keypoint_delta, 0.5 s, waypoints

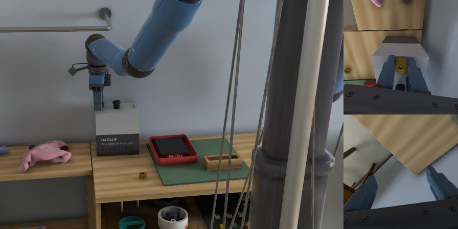R 462 609 1729, -1 99 10, -93 -4 37, 94. L -245 635 1667, 0 100 0, 1 0 100, 24. Base. Camera 813, 1 37 93, 100 -3 0

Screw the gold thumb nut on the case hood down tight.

R500500500 L499499500513501485490501514 B500500500
